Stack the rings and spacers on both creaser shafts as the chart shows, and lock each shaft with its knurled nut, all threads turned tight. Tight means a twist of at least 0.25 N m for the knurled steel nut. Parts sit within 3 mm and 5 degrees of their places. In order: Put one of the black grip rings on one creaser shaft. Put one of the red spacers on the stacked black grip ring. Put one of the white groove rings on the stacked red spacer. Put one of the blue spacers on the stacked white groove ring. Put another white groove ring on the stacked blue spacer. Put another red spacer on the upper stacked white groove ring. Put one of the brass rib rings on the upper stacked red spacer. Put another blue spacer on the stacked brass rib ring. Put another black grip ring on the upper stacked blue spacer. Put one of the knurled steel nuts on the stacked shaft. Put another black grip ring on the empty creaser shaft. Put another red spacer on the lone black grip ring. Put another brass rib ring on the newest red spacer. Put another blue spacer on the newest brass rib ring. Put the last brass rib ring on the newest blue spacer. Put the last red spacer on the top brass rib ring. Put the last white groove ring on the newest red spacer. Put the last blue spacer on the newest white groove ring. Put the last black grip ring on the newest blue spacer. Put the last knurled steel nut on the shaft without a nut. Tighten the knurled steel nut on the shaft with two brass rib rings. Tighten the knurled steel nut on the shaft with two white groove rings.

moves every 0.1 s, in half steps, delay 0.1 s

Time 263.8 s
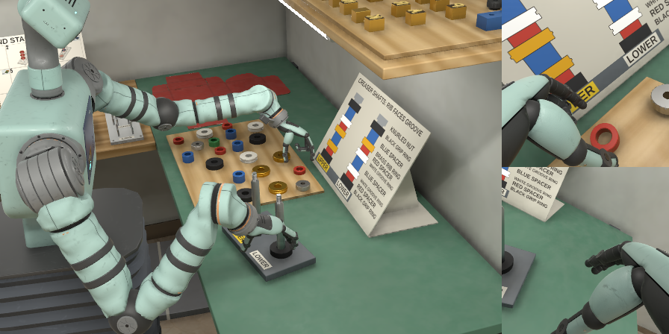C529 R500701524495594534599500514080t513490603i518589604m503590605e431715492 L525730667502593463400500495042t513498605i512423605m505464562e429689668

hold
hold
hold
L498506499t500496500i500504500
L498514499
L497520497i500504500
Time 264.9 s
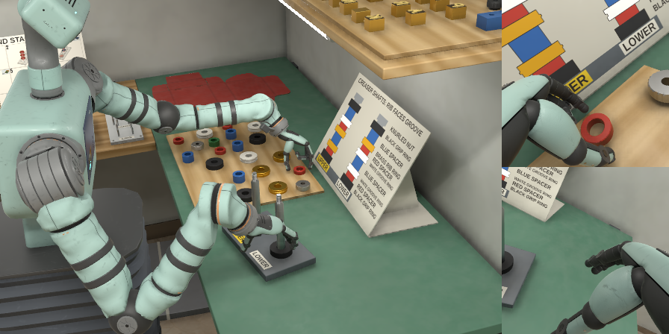C529 R500701524495594534599500514080t513490603i518589604m503590605e431715492 L524737666502593463400500495033t513493605i513431605m505464562e430691666

Lt500496500i500505500
Lt500496500i500505500
Lt500496500i500506500
L498494499t500496500i500506500
Lt500496500i500506500
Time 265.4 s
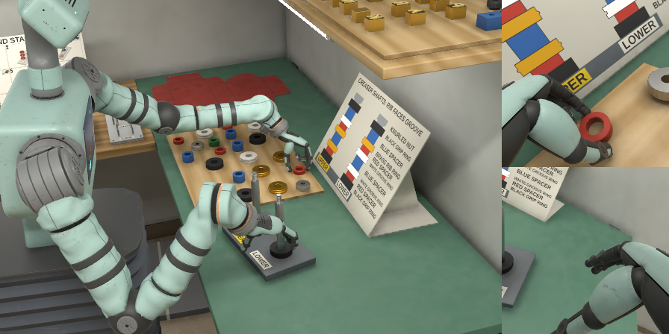C529 R500701524495594534599500514080t513490603i518589604m503590605e431715492 L524737666502593463400500495024t513488605i513438606m505464562e430691666

Lt500500499i500502500
L499494498t500495499i501506498
Lt501489498i502511497m500500498
L498494499t501485498i502514496m500500497
L498492499i501512497
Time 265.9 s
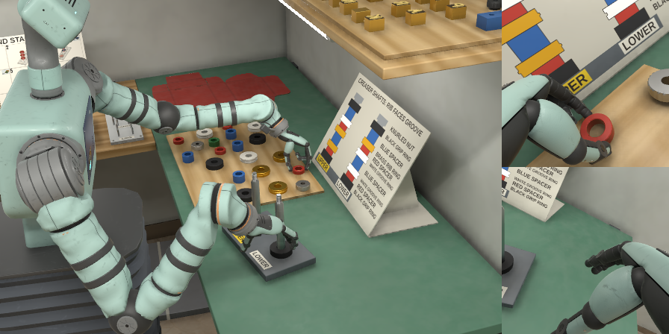C529 R500701524495594534599500514080t513490603i518589604m503590605e431715492 L525737666502593463400500495021t513486604i513442605m505464561e430691666

L498480501t501486498i501513497m500500497
L497464497
L497446484m500500497
L498434465500498500500
L498438438498492501500
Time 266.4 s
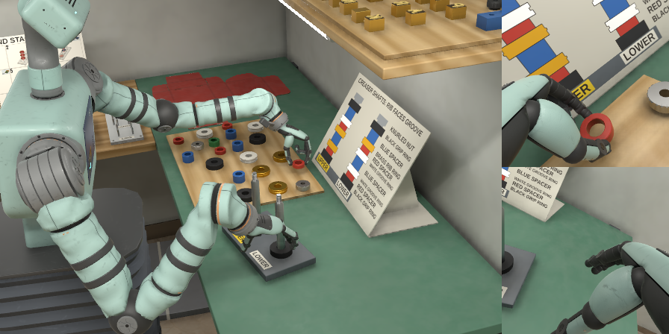C529 R500701524495594534599500514080t513490603i518589604m503590605e431715492 L525730665502593463400500495020t513485604i513442605m505464557e428690668

L497450413498488501500m500500498
L496458401499488498500
L497460397499488498500e509518472
L497460399498488501500m500499498e517516466
L495458399498488501500
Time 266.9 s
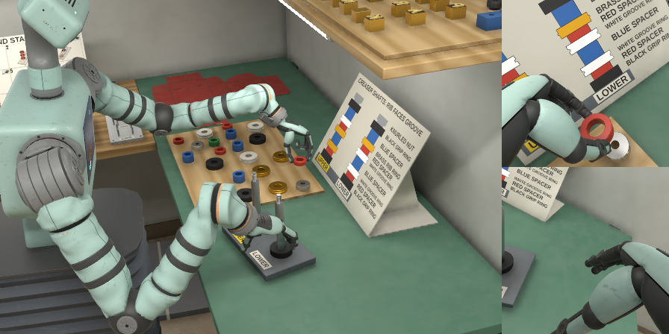C529 R500701524495594534599500514080t513490603i518589604m503590605e431715492 L524717642506593464401501485020t513485604i513442605m505464554e427693666

L489458399500486500500
L483458401500486500500
L478458402498488501500
L472458404498488501500
L466460406500488500500
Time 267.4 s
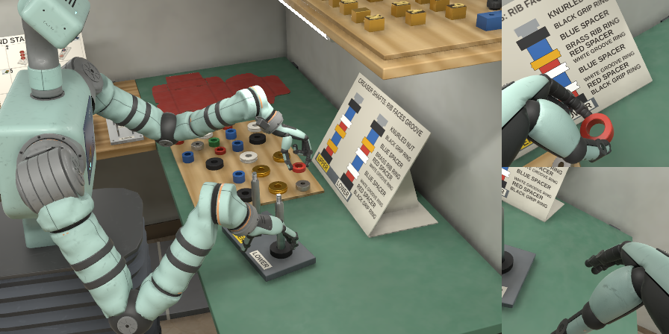C529 R500701524495594534599500514080t513490603i518589604m503590605e431715492 L521706614511593464404500472020t513485604i512442605m505463553e433696655

L462458407500486500500
L455458409498486501500
L449460413498488501500
L449462417501488502500e520494442
L451466427501488502500e529478464
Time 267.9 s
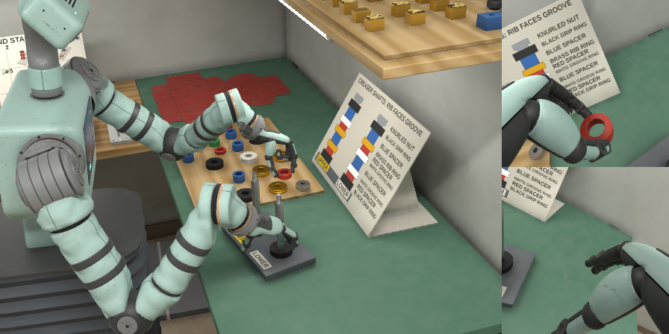C529 R500702523495594534599500514080t513490603i518589604m503590605e431715492 L510695589516592465408500460020t513485604i512442605m505463553e439699637

L462474449500492500500e525478480
L476482467500496500500e518484491
L488490487e512488497
hold
hold
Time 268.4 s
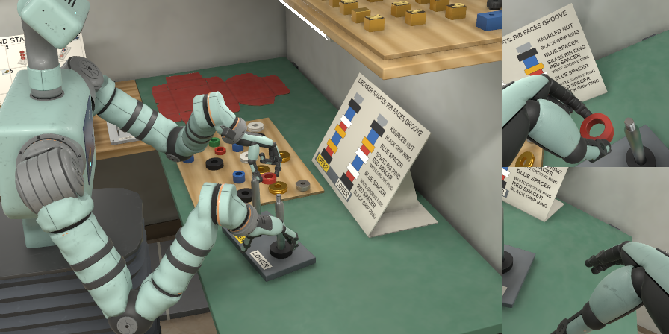C529 R500702523495594534599500514080t513490603i518589604m503590605e431715492 L502689575518593467411501454020t513485604i512442605m505463553e444694631

hold
Lt499486497
hold
L497498503
hold
L497498503
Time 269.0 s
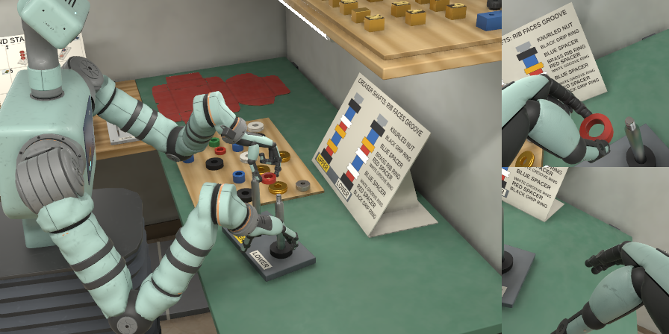C529 R500701523495594534599500514080t513490603i518589604m503590605e431715492 L502690576517593467411500454020t512485604i512442605m505463553e444694631

hold
hold
Lt502487498
L500498494e507492504
L508498483498500499500e517478509
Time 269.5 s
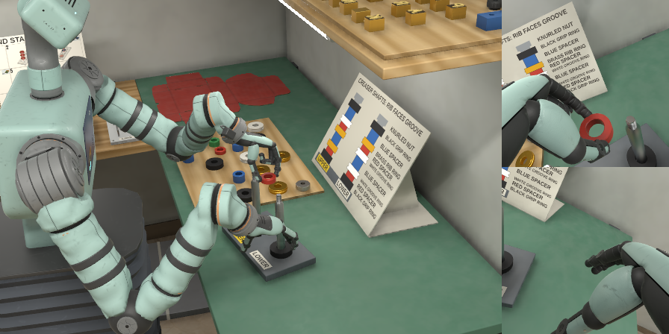C529 R500701523495594534599500514080t513490603i518589604m503590605e431715492 L502690576517593467411500454020t512485604i512442605m505463553e444695631

L515498473496500499500e523470506
L520500463494500500500e526468497
L519510465e517478495
L511526480498500499500e502496499
L502536493e492508509
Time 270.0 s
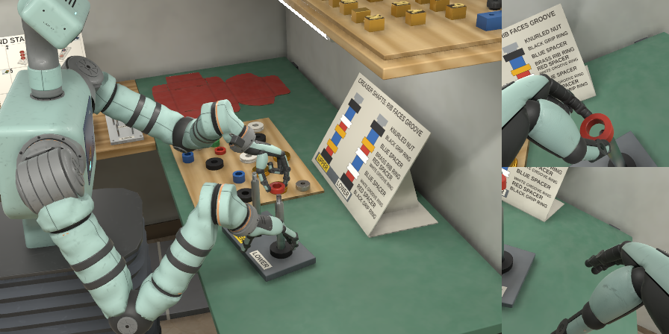C529 R500701523495594534599500514080t513490603i518589604m503590605e431715492 L507692567518592464411499454020t513485604i512442605m505463553e449688631

L498542501e489512512
L496550501e487514514
L496558501
L498568501
L498578501t500491499i502510498
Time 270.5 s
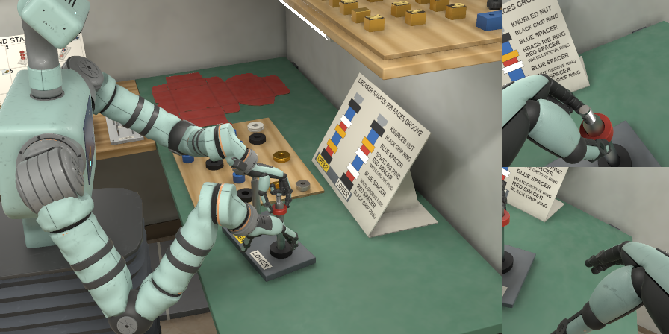C529 R500702523495594534599500514080t513490603i518589604m503590605e431715492 L507707567518591464411499454020t513485604i512442605m505463553e446692634

L498582501t499493499i501508498e482516511
L498578501e486512510
L496564501t500491499i501510498e489512505
L496542501t501490498e492508502
L498520501t501488498i502512497
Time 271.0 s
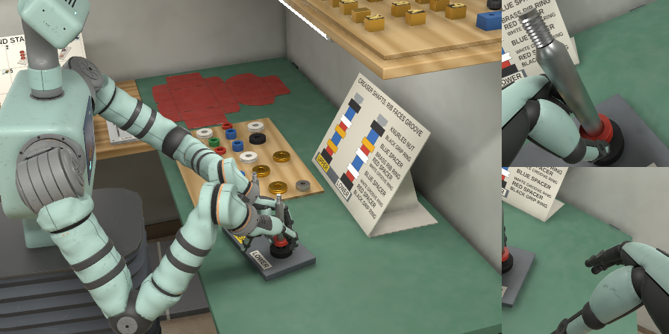C529 R500702523495594534599500514080t513490603i518589604m503590605e431715492 L507728567518591464411499454020t512485604i512442605m505463553e441696637

Lt501490498i502511497
Lt501492499i501508498
Lt501495500i501506499
Lm500500501
Lt501494499
